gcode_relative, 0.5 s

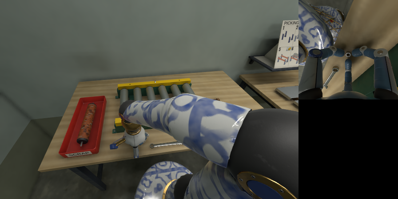R 275 162 5, -1 0 -100, 100 -3 -1, 22, tips 0 -19 133, 16 9 133, -17 10 132. Base. Camera 21 139 555, 71 -10 -70, -14 -99 0

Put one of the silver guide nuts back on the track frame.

G91 G1 X0.1 Y0.3 Z-5.5 A0.0 B0.0 C0.0 S22.3
